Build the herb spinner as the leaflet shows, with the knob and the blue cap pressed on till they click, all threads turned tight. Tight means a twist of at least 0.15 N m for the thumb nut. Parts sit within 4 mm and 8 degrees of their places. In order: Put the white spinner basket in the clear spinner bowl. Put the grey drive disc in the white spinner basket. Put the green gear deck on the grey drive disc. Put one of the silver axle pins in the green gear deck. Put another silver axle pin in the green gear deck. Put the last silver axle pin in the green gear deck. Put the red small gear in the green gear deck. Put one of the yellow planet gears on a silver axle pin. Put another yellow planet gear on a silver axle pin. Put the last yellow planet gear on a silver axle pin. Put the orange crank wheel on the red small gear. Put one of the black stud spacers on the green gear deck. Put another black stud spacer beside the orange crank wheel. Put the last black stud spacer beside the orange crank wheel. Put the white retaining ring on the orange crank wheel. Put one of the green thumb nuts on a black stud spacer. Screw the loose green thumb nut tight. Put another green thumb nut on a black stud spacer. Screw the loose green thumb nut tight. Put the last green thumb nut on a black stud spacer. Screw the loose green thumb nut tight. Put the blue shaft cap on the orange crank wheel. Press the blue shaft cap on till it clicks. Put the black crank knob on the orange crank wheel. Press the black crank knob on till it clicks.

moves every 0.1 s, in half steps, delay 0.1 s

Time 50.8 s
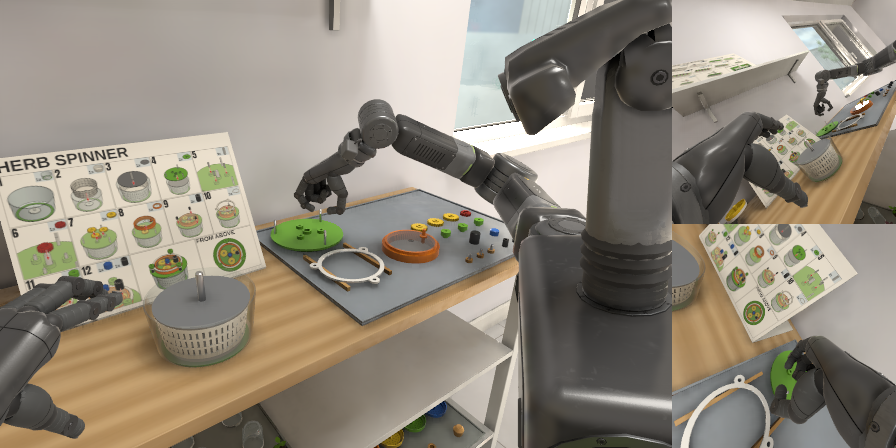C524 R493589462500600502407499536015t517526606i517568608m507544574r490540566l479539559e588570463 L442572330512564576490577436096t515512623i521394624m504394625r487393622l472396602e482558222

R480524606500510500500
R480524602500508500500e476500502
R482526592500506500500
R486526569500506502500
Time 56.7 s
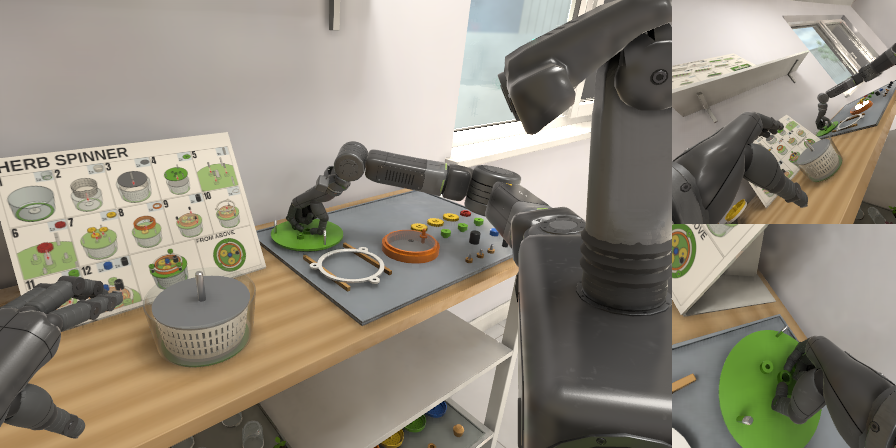C524 R484614491500600500411500545008t517530606i518563607m507544571r490540563l479540557e582575464 L442572330512564576490577437096t515512623i521394624m504394625r487393622l472396602e482558222

Rt501511495i502488495m500500497r500500497l500500498
R502502500t502513495i503487494m500500497r500500497l500500498
Rt502513494i503486493m500500497l500500498
R500500498m500500497r500501497l500501498
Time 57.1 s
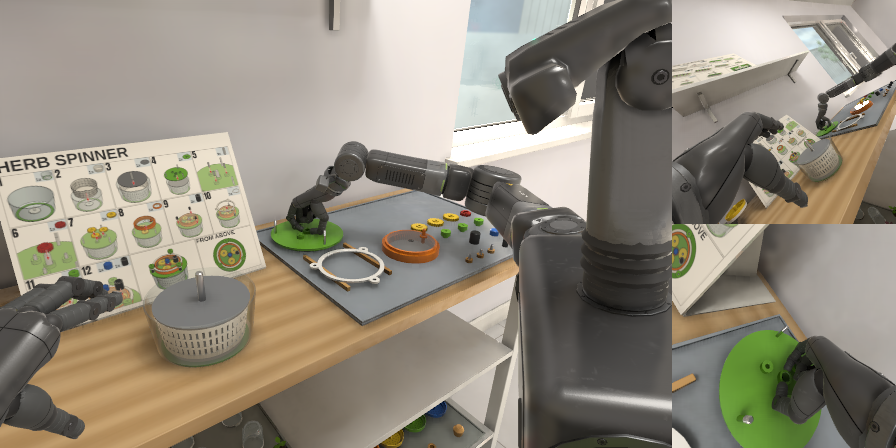C524 R484614491500600500411500545008t518530606i519563608m507544567r490540559l479540554e582575464 L442572330512564576490577437096t515512623i521394624m504394625r487393622l472396602e482558222

Rm500500497l500501498
Rm500501498
hold
Rr499501499l500501499
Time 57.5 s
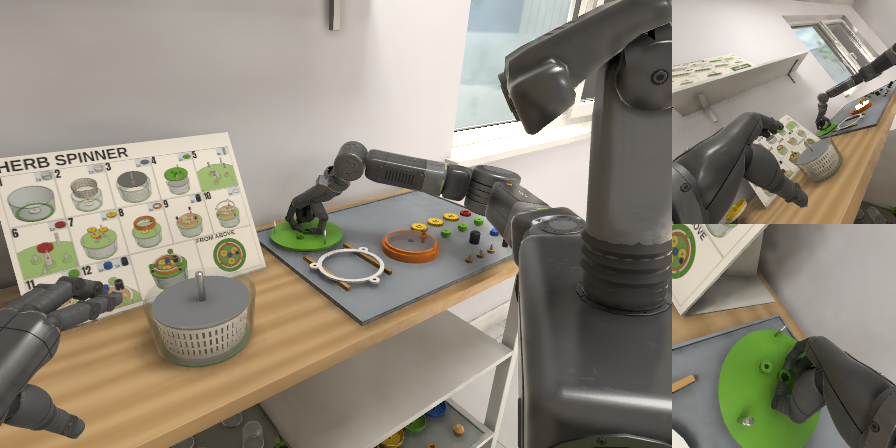C524 R483614491500600500411500545009t518530606i519563608m507545563r490541557l478541551e582575464 L442572330512564576490577436096t515512623i521394624m504394625r487393622l472396602e482558222

hold
R502494500
R502480500r500502499
R502462498t501511495i501489494m500500499
R503440491t501510495
R505432483t501509496i500490495
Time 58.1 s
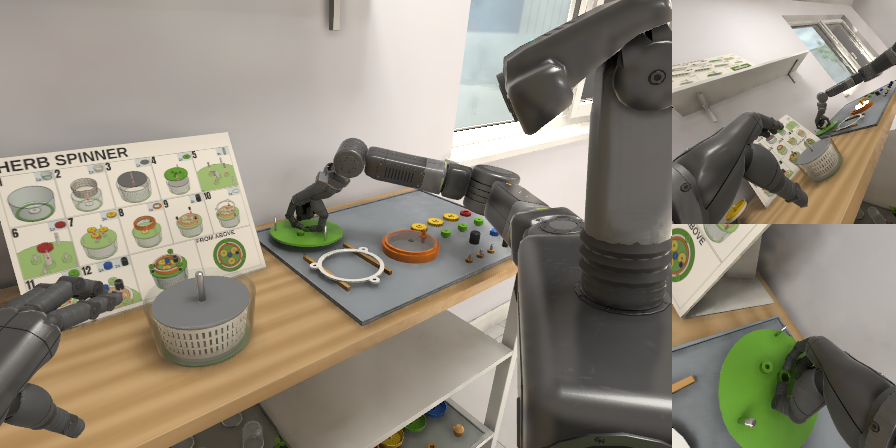C524 R484611491500600500411500545009t518530607i519563608m507545563r490543556l478542551e581574464 L442572330512564576490576436096t515512623i521394624m504394625r487393622l472396602e482558222

R508438472t501510495i501489494
R512452458t501512494i502488493
R520462432t501513493i503487492
R526464409t501514493i502486492
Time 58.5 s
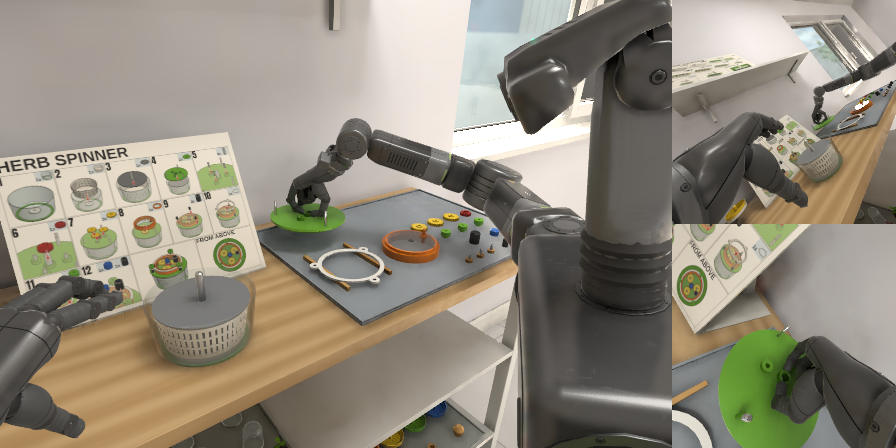C524 R485600486500600500411500545009t518530607i519563608m507545562r490543556l478542551e582572464 L442572330512564576490577436096t515512623i521394624m504394625r487393622l472396602e482558221

R530464394
R530464392
R527466390
R522466391
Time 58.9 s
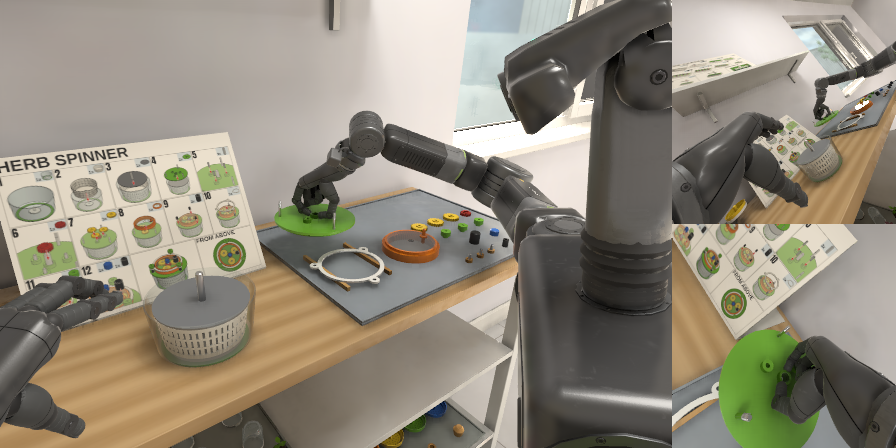C524 R491593464500600500411499545009t518530607i518563608m507545562r490543556l478542551e587571463 L442572330512564576490577437096t515512623i521394624m504394625r487393622l472396602e482558222

R513464389e472488502
R497464391e448484502
R474466401
R454470410
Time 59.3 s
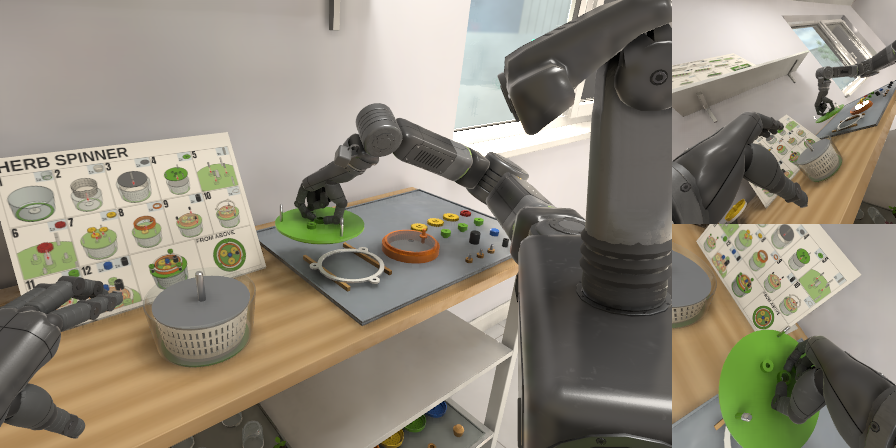C524 R492587445499600500411499545009t518530607i518563608m507545562r490543556l478542551e582569464 L442572330512564576490577436096t515512623i521394624m504394625r487393622l472396602e482559222

R434476417
R425482419
R420486417
R420490417e391480460
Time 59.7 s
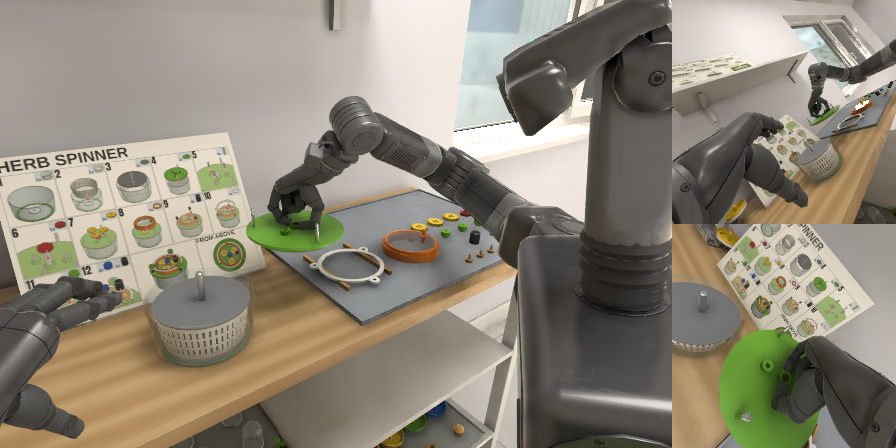C524 R480583428500600500411500545009t518530607i518563608m507545562r490543556l478542551e560566461 L442572330512564576490577436096t515512623i521394624m504394625r487393622l472396602e482559222

R420494417
R421496419
R423496419
R425496425
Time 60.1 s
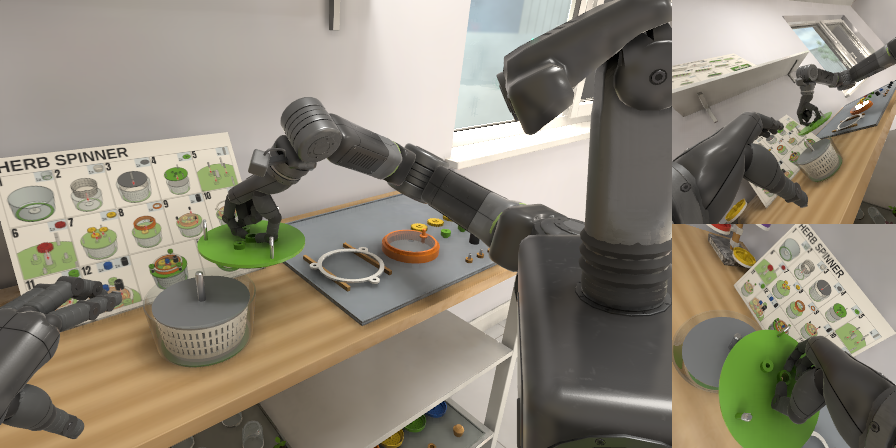C524 R461582410500600500411500545009t518530607i518563608m507545562r490543556l478542551e534562449 L442572330512564576490577437096t515512623i521394624m504394625r487393622l472396602e482558221

R433498432
R449498447e446488450
R471498468e469488468
R488496486
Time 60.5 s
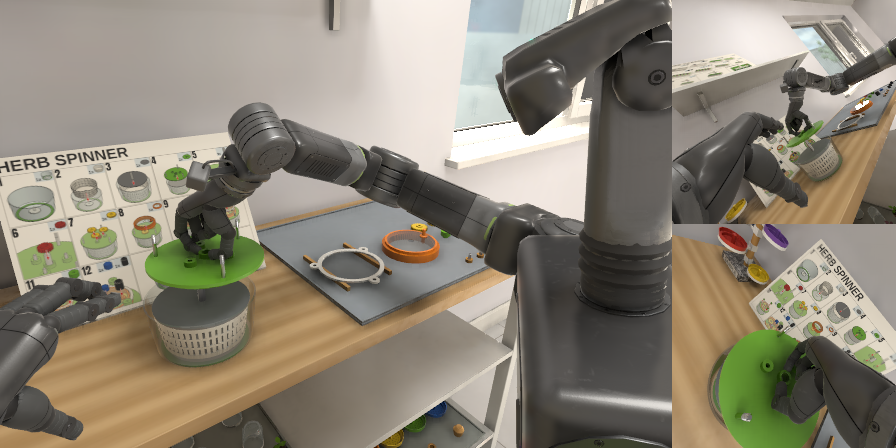C524 R448582397501600500411501545009t518530607i518563608m507545562r490543556l478542551e522560440 L442572330512564576490577437096t515512623i521394624m504394625r487393622l472396602e482558221

hold
hold
R502498502
hold
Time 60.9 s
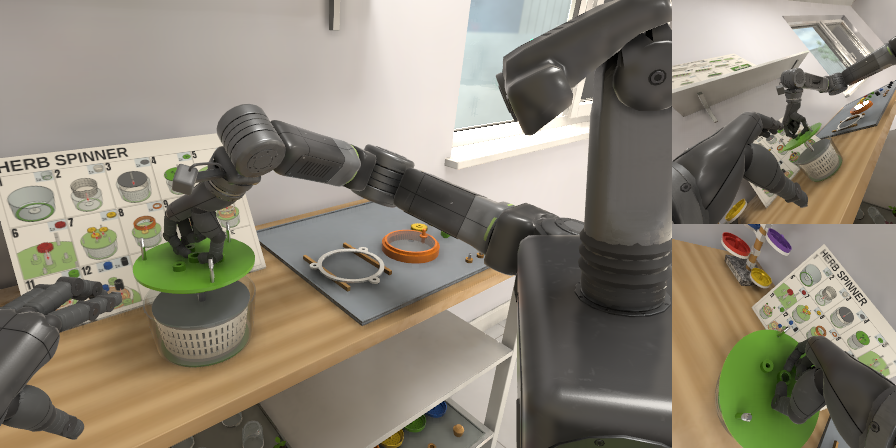C524 R447582396500600500411500545009t518530607i518563608m507545562r490543556l478542551e521560439 L442572330512564576490577437096t515512623i521394624m504394625r487393622l472396602e482558221

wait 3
R505498503
R505498505
hold
hold
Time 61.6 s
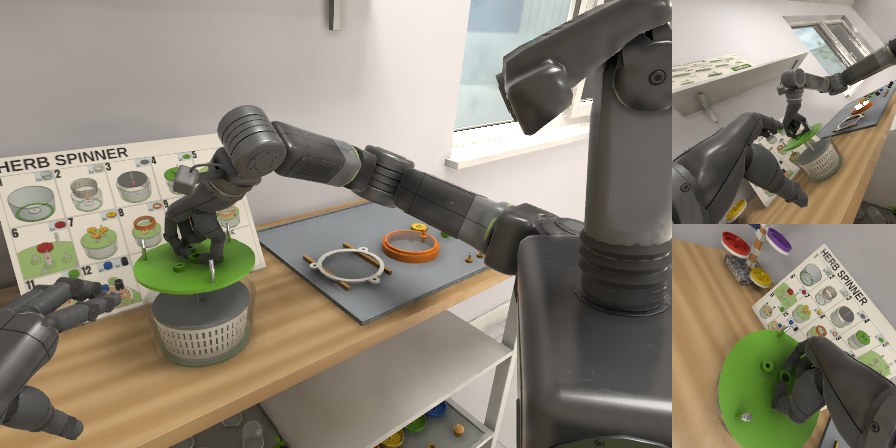C524 R448582396500600500411500545009t518530607i518563608m507545562r490543556l478542551e522560440 L442572330512564576490577437096t515512623i521394624m504394625r487393622l472396602e482558221

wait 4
R504498499502500500500
R504502497504502499500
R503506495506502499500
R502508498
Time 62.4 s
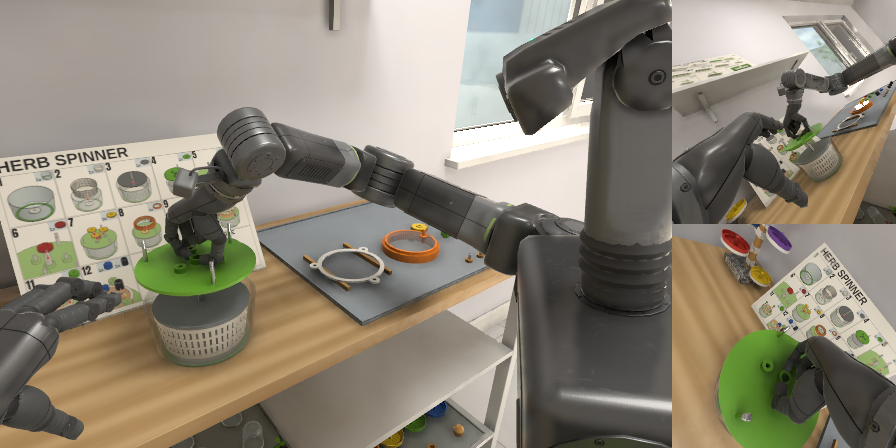C524 R448583396500600502411500546009t518530607i518563608m507545562r490543556l478542551e521560439 L442572330512564576490577437096t515512623i521394624m504394625r487393622l472396602e482558221

R502508500
R504508501t500513493
R504510501
R502510502
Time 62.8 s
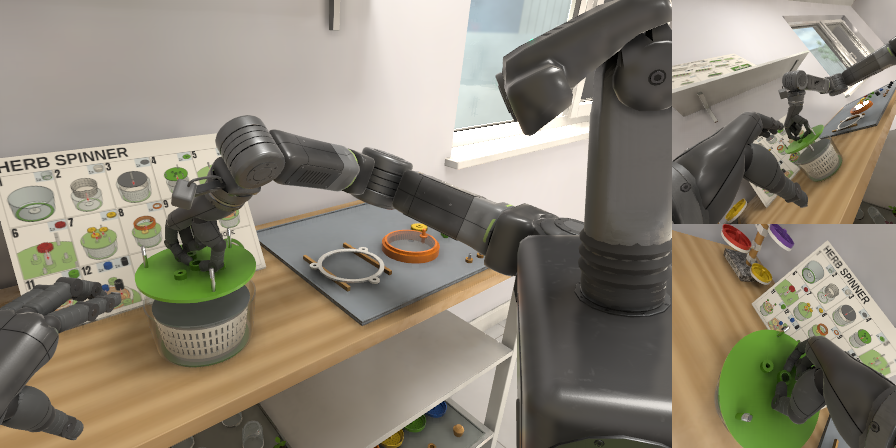C524 R448585396501600503411499546009t518530607i518563608m507545562r490543556l478542551e521561439 L442572330512564576490577437096t515512623i521394624m504394625r487393622l472396602e482558221

R502510500
R502508502
R502508502
R502508502
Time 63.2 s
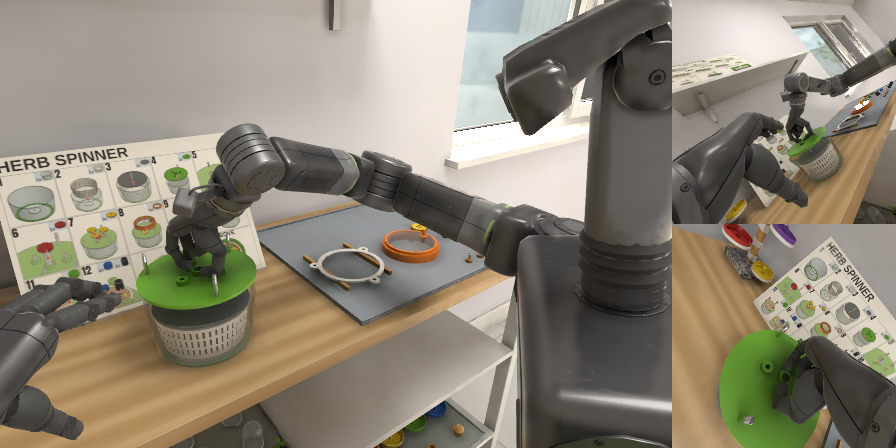C524 R448588396501600503411499546008t517530607i518563608m507545562r490543556l478542551e521563439 L442572330512564576490577437096t515512623i521394624m504394625r487393622l472396602e482558221

R504508501
R504508501
R502510502
R502510500
